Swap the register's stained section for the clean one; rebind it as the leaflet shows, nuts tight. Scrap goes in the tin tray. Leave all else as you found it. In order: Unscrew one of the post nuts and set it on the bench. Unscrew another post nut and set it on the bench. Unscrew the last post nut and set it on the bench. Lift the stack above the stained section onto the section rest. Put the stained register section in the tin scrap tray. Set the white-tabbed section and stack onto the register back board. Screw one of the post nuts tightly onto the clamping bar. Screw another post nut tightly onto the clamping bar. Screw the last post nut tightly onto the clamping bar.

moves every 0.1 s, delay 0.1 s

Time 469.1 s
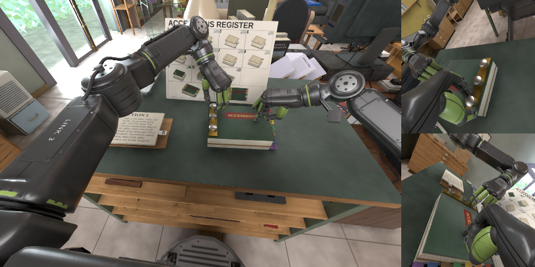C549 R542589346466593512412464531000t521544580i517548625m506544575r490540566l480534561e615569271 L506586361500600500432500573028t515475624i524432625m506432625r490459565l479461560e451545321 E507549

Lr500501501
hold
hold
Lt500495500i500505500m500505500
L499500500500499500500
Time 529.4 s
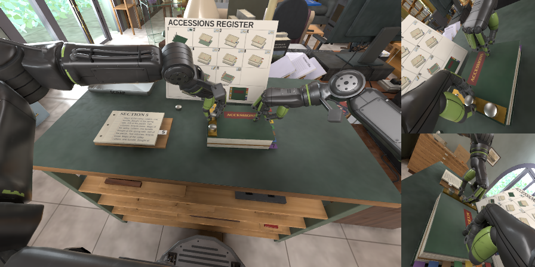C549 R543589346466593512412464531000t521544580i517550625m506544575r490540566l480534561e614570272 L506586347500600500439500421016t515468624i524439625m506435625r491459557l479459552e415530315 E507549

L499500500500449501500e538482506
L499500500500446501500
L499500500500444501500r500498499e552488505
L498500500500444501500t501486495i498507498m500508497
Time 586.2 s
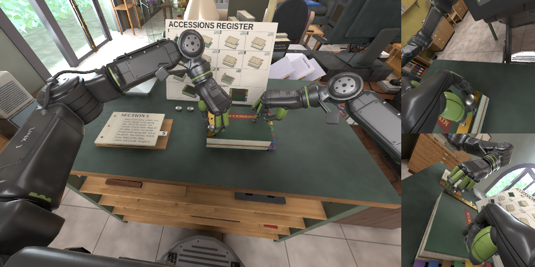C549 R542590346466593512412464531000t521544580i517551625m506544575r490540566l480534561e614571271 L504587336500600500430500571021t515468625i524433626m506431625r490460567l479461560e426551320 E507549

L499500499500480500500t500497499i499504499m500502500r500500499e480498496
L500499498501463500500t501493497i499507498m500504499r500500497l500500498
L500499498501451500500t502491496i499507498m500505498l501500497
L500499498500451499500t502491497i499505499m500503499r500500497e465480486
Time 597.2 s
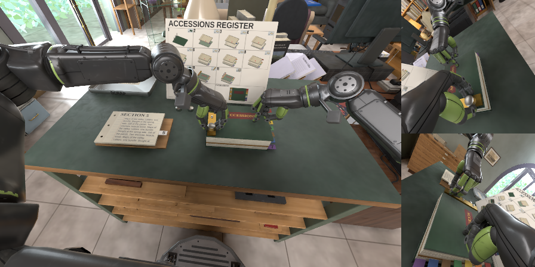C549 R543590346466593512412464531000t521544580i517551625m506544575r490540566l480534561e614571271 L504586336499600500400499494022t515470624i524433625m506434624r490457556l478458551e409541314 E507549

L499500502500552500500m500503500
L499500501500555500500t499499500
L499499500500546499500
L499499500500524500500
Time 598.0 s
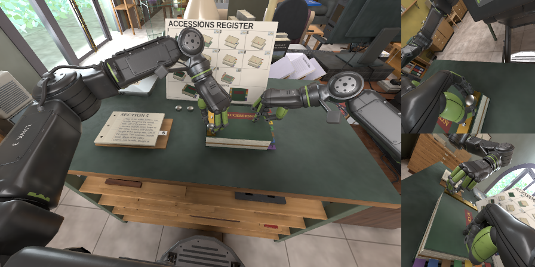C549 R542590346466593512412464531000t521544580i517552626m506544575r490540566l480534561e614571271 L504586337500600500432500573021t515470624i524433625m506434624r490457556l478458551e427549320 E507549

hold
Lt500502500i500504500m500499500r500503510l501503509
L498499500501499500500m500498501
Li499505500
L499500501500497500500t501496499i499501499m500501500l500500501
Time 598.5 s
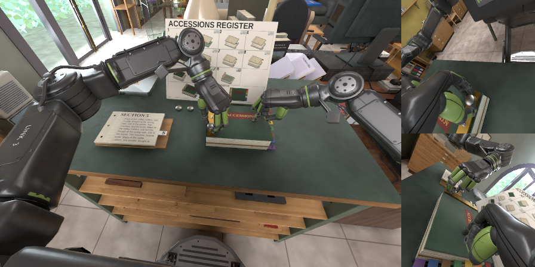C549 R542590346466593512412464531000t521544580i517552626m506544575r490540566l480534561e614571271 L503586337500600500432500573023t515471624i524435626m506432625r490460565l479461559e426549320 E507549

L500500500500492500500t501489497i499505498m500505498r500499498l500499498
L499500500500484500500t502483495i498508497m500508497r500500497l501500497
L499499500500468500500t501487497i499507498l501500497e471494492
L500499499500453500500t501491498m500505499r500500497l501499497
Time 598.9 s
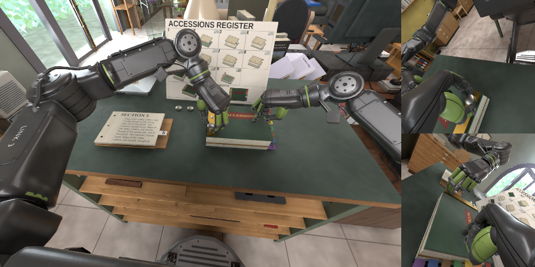C549 R542590346466593512412464531000t521544580i517552626m506544575r490540566l480534561e614571271 L503587337499600500419499559017t515467623i524436625m506434624r490460563l479461557e419548319 E507549

L500499499500450499500r500500497l501500497e465481486
L500499499500453499500t502489496m499506498l500500498
L501499499500456500500t502487496i498507498m499507498r500499497l500500498
L501500499500459500500t502486495i498508498r500499497l500500498e492474492
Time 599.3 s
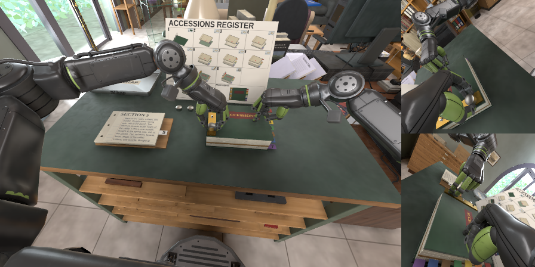C549 R543589346466593512412464531000t521544580i517551626m506544575r490540566l480534561e614571272 L504586337499600500400499491017t515467623i524436625m506434625r490460560l479461554e408539313 E507549

L501500500500460500500t501485495i498509498m500507498l500499498
L501500500500460500500r500499498e508473497
L500500500500459500500
L500500501500459500500r500499499l500499499
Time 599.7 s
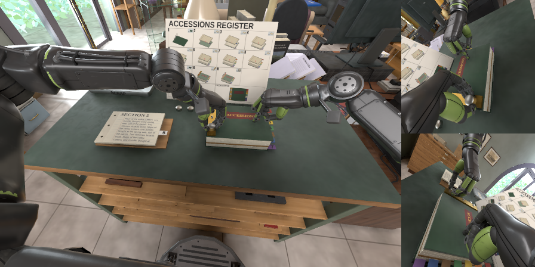C549 R543589346466593512412464531000t521544580i517551626m506544575r490540566l480534561e614571272 L504586336500600500423500437017t515467623i524437625m506435625r490459557l478460552e410528312 E507549

L500500501500454500500
L500500501500447500500e545481508
L500500502500444501500r500499499l500499499
L500500502500443501500
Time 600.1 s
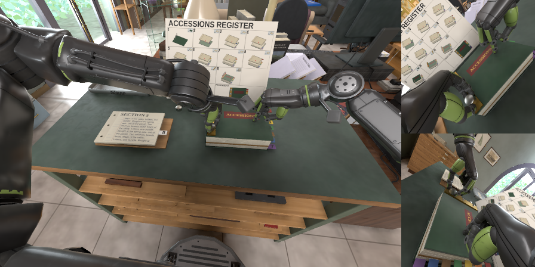C549 R542590346466593512412464531000t521544580i517552626m506544575r490540566l480534561e614571272 L504586336500600500484500401017t515467623i524437625m506435625r490458557l478459551e427521315 E507549

L499500502500444501500e553495504
L499500501500444500500
L499500501500443501500e548495496
L499500501500446501500t501483495i499506498m500505498e545486489
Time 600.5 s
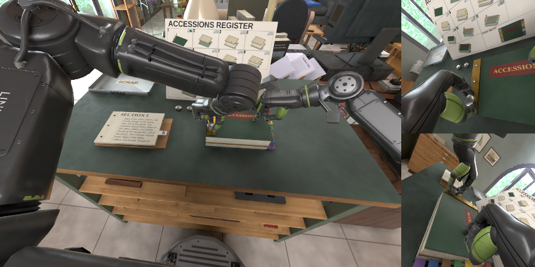C549 R542590346466593512412464531000t521544580i516552626m506544575r490540566l480534561e614571272 L504586336500600500562500422017t515468624i523438625m506436625r490457556l478458551e448520316 E507549

L499499500500465500500
L498499500499486499500
hold
hold
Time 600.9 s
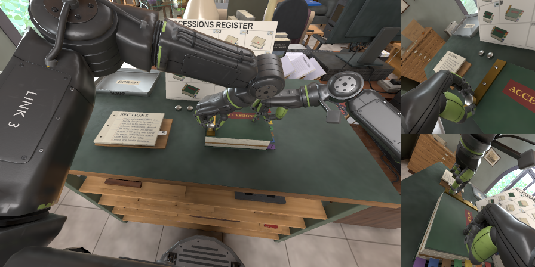C549 R542590346466593512412464531000t521544580i516552626m506544575r490540566l480534561e614571272 L504586337500600501589500455017t514468624i524437625m506435625r490457556l478458551e455517314 E507549

hold
L499499500500500500500
hold
hold
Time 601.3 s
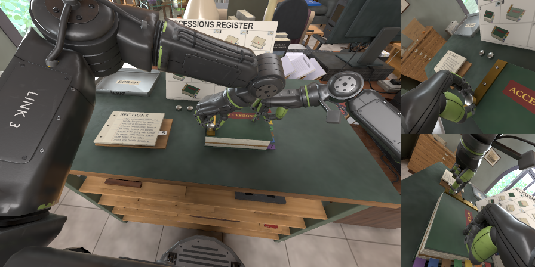C549 R542590346466593512412464530000t521544580i516552626m506544575r490540566l480534561e614571272 L505586337500600501589501455017t514468624i524437625m506435625r490457556l478458551e455517313 E507549

hold
Lt502486495i499505498m500505498
L498500499499503500500t501495498i500502499m500502499e500494497
L498500499499509500500t500501500i500499500m500499500
L499499499499517499500t500503500i500497500m500497500
L499500499499533499500i500496500m500496500
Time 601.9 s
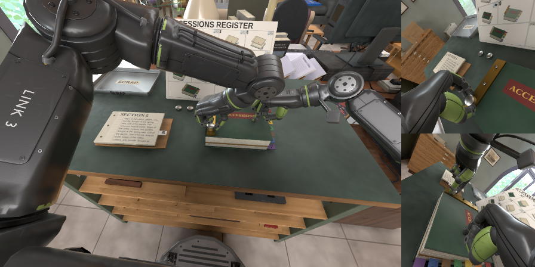C549 R542590346466593512412464530000t521544580i516552626m506544575r490540566l480534561e614571272 L504586337499600501585501447020t515470624i524436625m506435625r490457556l478458551e454515313 E507549

L498500499499548500500t499501500m500498500e466491499
L498500499499555500500i500499500m500501500
L499499499499556499500t500502500m500501500r500501502l500501501e450499499
L499500499499556499500
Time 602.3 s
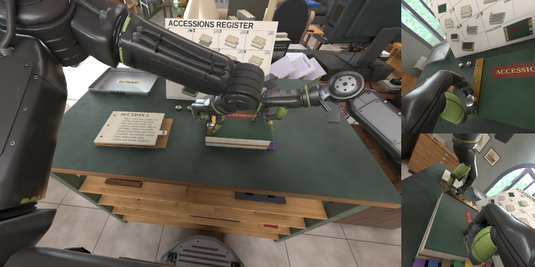C549 R542589346466593512412464531000t521544580i516552626m506544575r490540566l480534561e614571272 L504586336499600500531500405024t514472624i524433625m506433625r490457556l478458551e436513313 E507549

L499500500500556499500i500499500r500500503l501501503e445510496
L499500500500553499500r500500504l501501503
L499499499499550499500m500499501r500501503l501502504
L499499500499545499500t501501501r500503504l500501505
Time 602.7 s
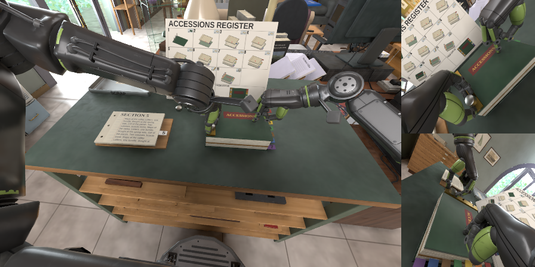C549 R543590346466593512412464531000t521544580i517552626m506544575r490540566l480534561e614571272 L504586336499600500452500413026t514473624i524432625m506433625r490458560l478460554e416519311 E507549

L499499501500539499500r500502504l500501504e477514496
L500499501500536499500l500500503
L500499501499536499500
L500499501499537499500r500499501e493536508
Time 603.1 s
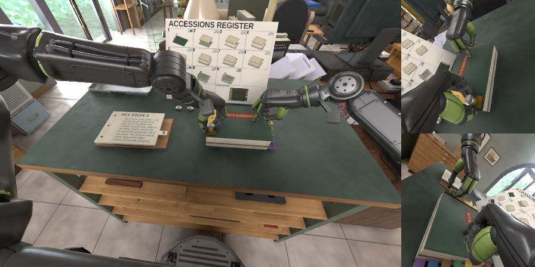C549 R543590346466593512412464531000t521544580i517552626m506544575r490540566l480534561e614571272 L504586336499600501411500454028t515475625i524432625m506432626r490461564l478461559e408526310 E507549

L499499501500537499500r500499501e498546511
L498499502500540500500r500499501e508550513
L499499502500547500500
L500500501500552500500
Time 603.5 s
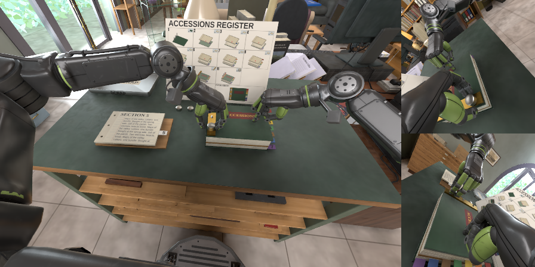C549 R543590346466593512412464531000t521544580i517552626m506544575r490540566l480534561e615571272 L503586337500600500401500511028t515474625i524432625m506432626r490460565l478461559e412545316 E507549

L500499501501555500500i500500501
L500499501501546500500
L500499500500524500500
hold
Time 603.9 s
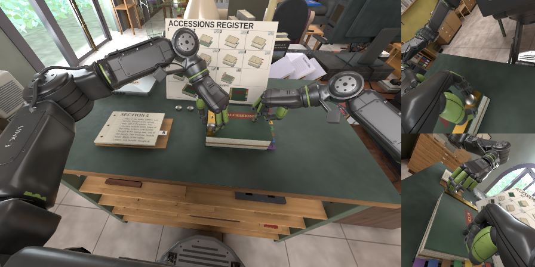C549 R542590346466593512412464531000t521544580i517552626m506544575r490540566l480534561e614571271 L503586337500600500431500572028t515475625i524432626m506432626r490460566l478461559e426549320 E507549

hold
hold
Lt500493500i500507500m500501500
L499500500
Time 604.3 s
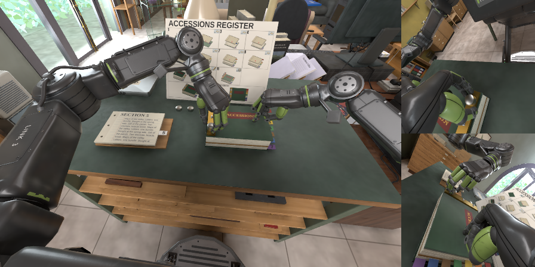C549 R542590346466593512412464531000t521544580i517552626m506544575r490540566l480534561e614571271 L503586337500600500432500573028t515474625i524432626m506432626r490460566l478461559e426549320 E507549

L499500500500499500500i500505499
L499500501500497500500t500494500i499501499
L499500500500492500500t500496499i499505499m500503499
L500500500501484500500t501490497i498510498m500506498r500500499l501500499
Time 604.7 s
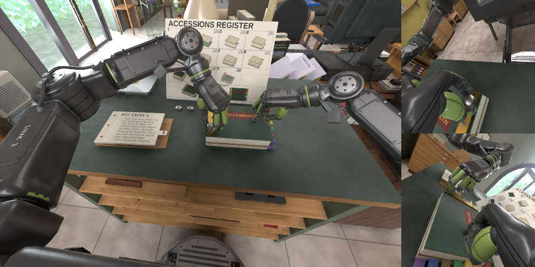C549 R542590346466593512412464531000t521544580i516552626m506544575r490540566l480534561e614571272 L503586337500600500429500571020t515468625i524434626m506432626r490460566l478461559e425549320 E507549

L500500499501468500500t502485494i498513496m500509496r500500497l501500497e471494492
L500500499500453500500t502486495i498511497m500507497
L500500500500450499500t502484495i498511497m500507498r500500497e464484486
L500499500500452499500t502483494i498511497m499508498r500500497l500500498
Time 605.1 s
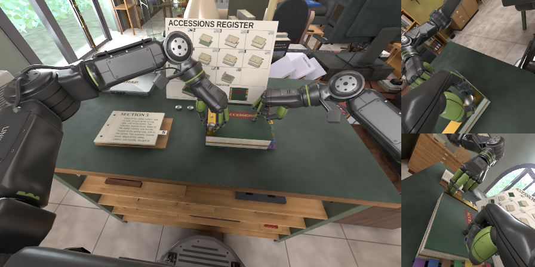C549 R543589346466593512412464531000t521544580i516552626m506544575r490540566l480534561e614570272 L503586337499600500403499526016t515467624i524437626m507434625r490460563l479461556e412545316 E507549

L500499500500455499500t502482493m499508497l501499498e480474488
L500500501500458500500t503482494r500500497l501499498
L500500501501459500500l500499498
L500500501501459500500r499499497l500500498e507474497
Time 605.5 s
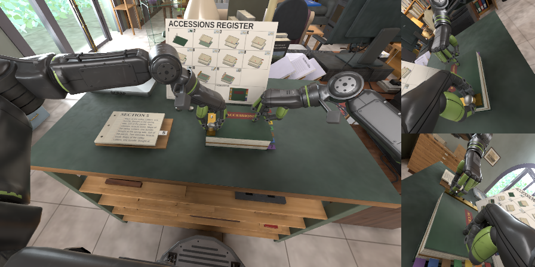C549 R542590346466593512412464531000t521544580i516552626m506544575r490540566l480534561e614571272 L503586336500600499407500462016t515467624i525438626m506435625r491460560l479460554e407535312 E507549

L500500501500460500500
L499500502500459501500t502482494l500499498
L499500502500453501500t501485495i498510497m500506498r500499498
L499500502500447501500t501483494m500507498l500499499e544481509
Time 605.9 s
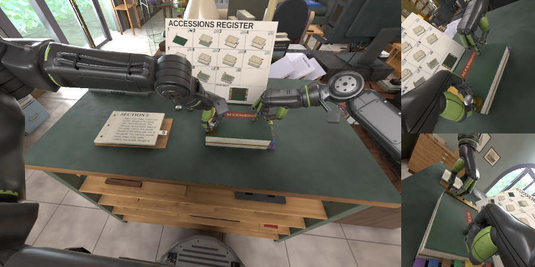C549 R542589346466593512412464531000t521544580i516552626m506544575r490540566l480534561e614571272 L504586336500600500446500416016t516467624i525438626m506435625r490459557l479459552e416527314 E507549

L499500502500444501500t501482494i497511497r500499499
L499500502500443501500i497511496r500498499
L498500501500444501500e554494504
L498500501500444501500
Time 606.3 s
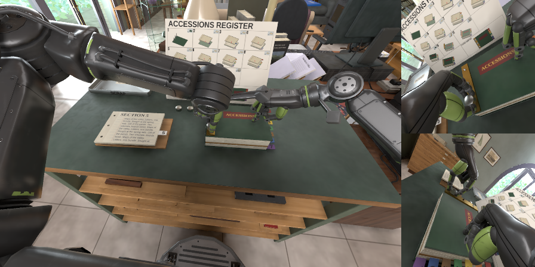C549 R542590346466593512412464531000t521544580i516553626m506544575r490540566l480534561e614571272 L504586337501600500525500403016t515468624i524439626m506436625r490457556l478458551e437522317 E507549

L497500500500443502500e550487493
L497500500499446501500e546480487
L498499499499464501500
L498499499499486501500
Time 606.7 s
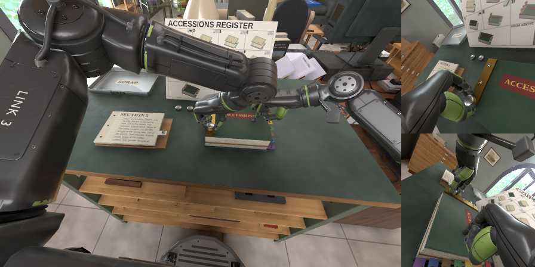C549 R542590346466593512412464530000t521544580i516553626m506544575r490540566l480534561e613571272 L504586337500600501586500449016t514468624i524439625m506436625r490457555l478458551e454517314 E507549

L497500498499497500500e503497498
hold
Lt503481493i498509497
L499499500500500500500
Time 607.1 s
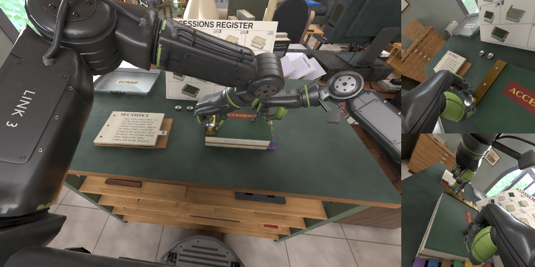C549 R542590346466593512412464530000t521544580i516552626m506544575r490540566l480534561e614571272 L504586337500600501589501455016t515468625i524439625m506436625r490457555l478458551e455516313 E507549

hold
hold
hold
L499499500500500500500
hold
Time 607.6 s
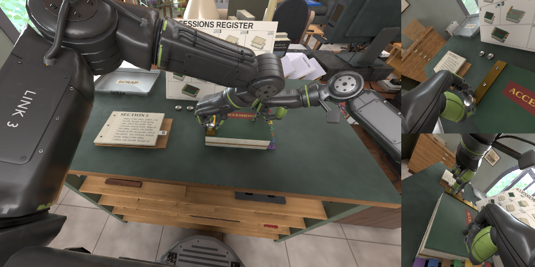C549 R542590346466593512412464530000t521544580i516552626m506544575r490540566l480534561e614571272 L504586337500600502589501455016t515468624i524439625m506436625r490457555l478458551e456516313 E507549

hold
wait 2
L498499499498501500500t501490497i499504499m500503499
L497499498497503500500t500501500i500501500m500501500
L497500498497508500500t500502500i500498500m500498500
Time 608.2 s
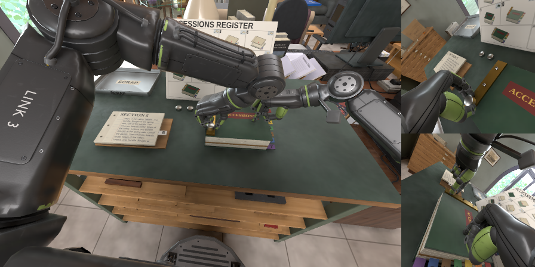C549 R542590346466593512412464530000t521544580i516552626m506544575r490540566l480534561e614571272 L504586337499600502589501454017t515469624i524439625m506436625r490457555l478458551e455516313 E507549

L498500498498517499500t500503500i500496500m500495500
L499500498499533499500t499502500i500495500
L499500499499548500500m500499500e467491499
L499500499499554500500
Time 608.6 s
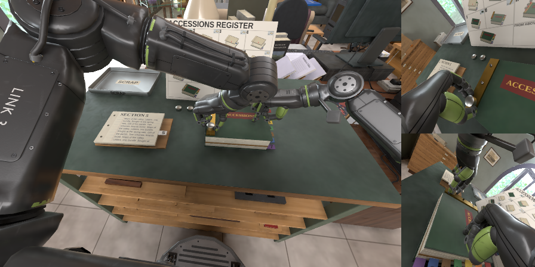C549 R542590346466593512412464530000t521544580i516552626m506544575r490540566l480534561e614571272 L504586337500600501566500425025t515473625i524434626m506431625r490457555l478458551e446514313 E507549

L499500498499556500500t500502500i500498500m500501500r500502504l500500503
L499500498499556499500i500499500l500501503e446505497
L499499499499555499500
L499499499500553499500m500499500r500501505l501503504e449515494
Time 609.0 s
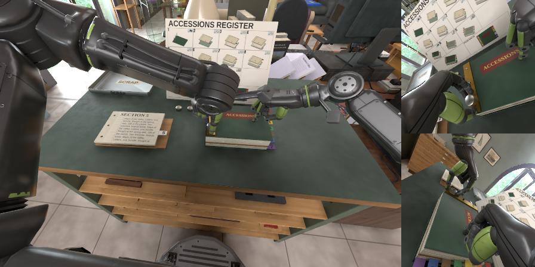C549 R542590346466593512412464531000t521544580i516552626m506544575r490540566l480534561e614571272 L504586336499600500489500401027t514474625i524432626m506433625r490459559l478459554e425516312 E507549

L499500500500551499500l501502503e458512492
L499499500500545499500r500501504l501501503
L499499501499540499500l500500502
L500499501499537499500r500500502
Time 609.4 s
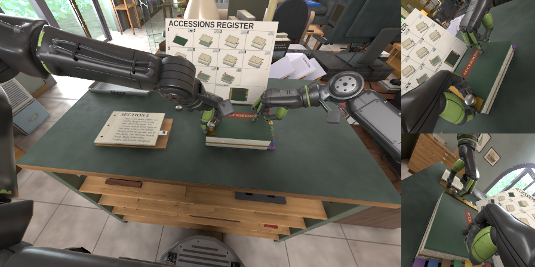C549 R543590346466593512412464531000t521544580i516552626m506544575r490540566l480534561e614571272 L503586336499600501426500432028t514475625i524432626m506432625r490460564l479461557e410522310 E507549

L500499501499536499500r500500502l500500502
L500499501500536499500e493532507
L500499501500536499500e499544511
L499499501500540500500e509550514
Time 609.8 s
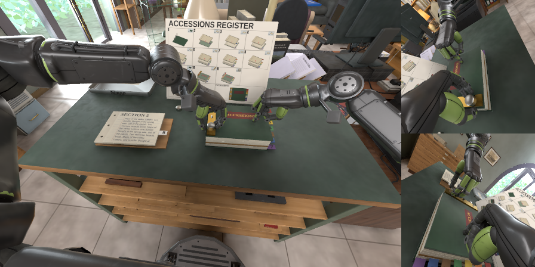C549 R542590346466593512412464531000t521544580i516552626m506544575r490540566l480534561e614571272 L503586337500600500402500480028t514475625i524432626m506432625r490460566l479461559e408535313 E507549

L498499501500547500500
L499500502500553500500
L500500502500555500500
L500499501500546500500
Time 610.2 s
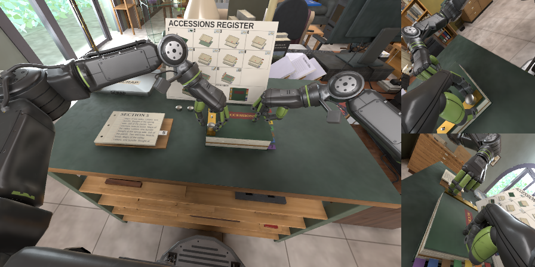C549 R543590346466593512412464531000t521544580i517552626m506544575r490540566l480534561e614571271 L503586337500600500413500549028t514475625i524432626m506431625r490460566l479461560e421548319 E507549

L500499500500523500500
L500499499501507500500
hold
L499499500
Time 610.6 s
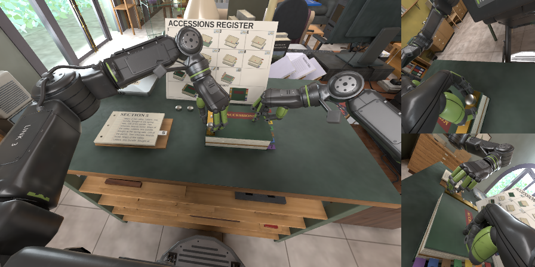C549 R542590346466593512412464530000t521544580i516552626m506544575r490540566l480534561e614571272 L503586337501600500432500574028t514475625i524432626m506431625r490460566l479461560e426549320 E507549

Lt501494500i500506500m500505500
L500500500500499501500
Lt500494500i500501500m500499500
L499500500500498500500t500495500
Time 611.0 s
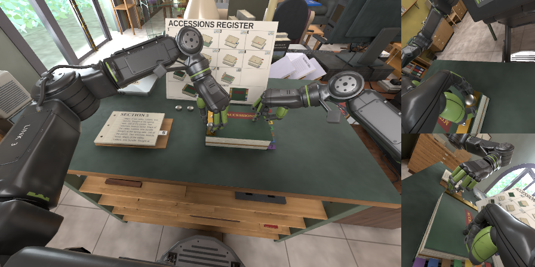C549 R542590346466593512412464531000t521544580i516552626m506544575r490540566l480534561e614571272 L503586337500600500432500573021t515470625i524435626m506434626r490460566l479461560e426548320 E507549

L499500501500495500500t500495500
L500500500500490500500t500496499i499506499m500504499
L500500499500478500500t501494498i499510498m500507499r500500497l501500498
L500500499500461500500e466492490
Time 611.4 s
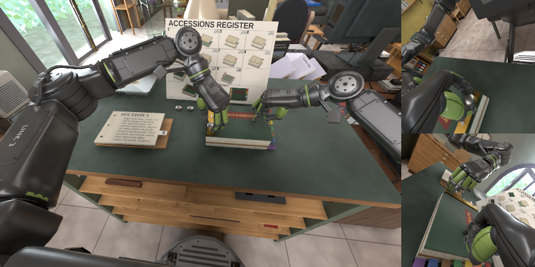C549 R542590346466593512412464531000t521544580i516552626m506544575r490540566l480534561e614571271 L503586337500600500423500564019t515467625i524434626m506433625r490460566l479461560e422549319 E507549

L499500499500451500500t502491497r500500497l501500497
L499499499501451500500t502488496i498508498r500500497l501500497e468478486
L500500499501454499500t503486495i498509497m500505498
L500500499500457499500t503485495i498510497m500506498r500500497l500500498
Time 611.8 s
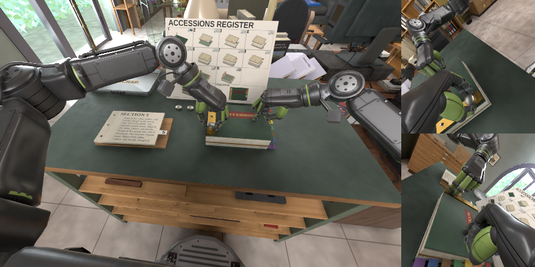C549 R543589346466593512412464531000t521544580i516552626m506544575r490540566l480534561e614571272 L503586337499600500400499501017t514467624i525436626m506435625r491460562l480461556e408540314 E507549

L500500499500459500500t503483494i498511496m500506497r500500497l500500498
L501500500500460500500i497512496m500507497l500500498e502471495
L501500500500460500500r499499497l500499498
L500500500500460500500m500506498
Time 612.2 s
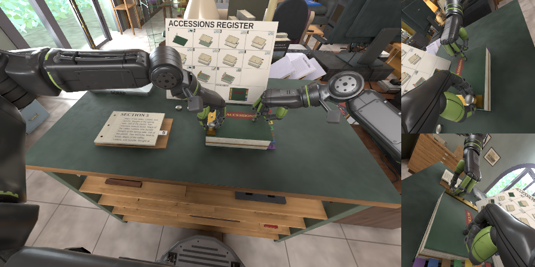C549 R542590346466593512412464531000t521544580i516552626m506544575r490540566l480534561e614571272 L503586337500600500414500450016t514467624i525436625m506436625r491460559l479461554e407532312 E507549

L500500500500456500500t503484495i498510497m500505498l500499499e526482505
L500500501500451500500t504483494i498512497m500506498r500499499l500499499
L500500501500446501500
L500500501500444501500t503484495i498511497m500505498r500498499l500499499e553486508
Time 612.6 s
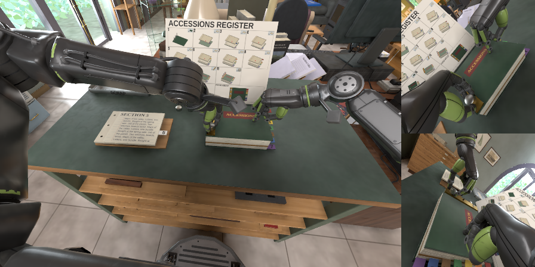C549 R542589346466593512412464531000t521544580i516552626m506544575r490540566l480534561e614571272 L504586336500600500462500408017t515467624i524436626m506436625r490459557l479460552e418524314 E507549

L500500501500444501500t502482494i498512496m500505498l500499499
L500500501501444501500i498511496e553496503
L499500501500444501500e548498500
L499500501500444501500e546488492
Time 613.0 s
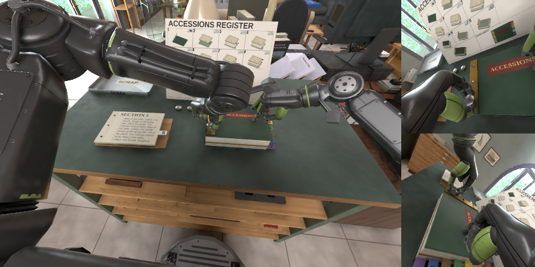C549 R542590346466593512412464531000t521544580i516553626m506544575r490540566l480534561e614571272 L504586336500600500544500410016t515468624i524437625m506436624r490457556l478458551e440521316 E507549

L499499501500453500500e538487490
L498499500500474500500
hold
Lt504484494i498510497m500504498
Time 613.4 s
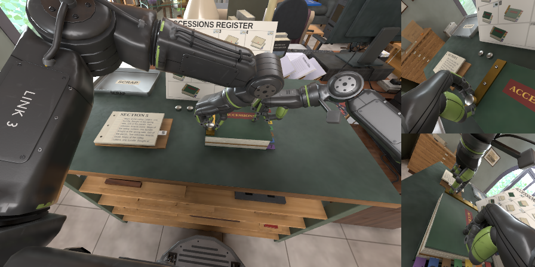C549 R542590346466593512412464530000t521544580i516553626m506544575r490540566l480534561e614571272 L504586337500600500589500455017t514468624i524437625m506436625r490457556l478458551e455517314 E507549

Lt504482494m500505498
L499499500500500500500t504481494
hold
hold
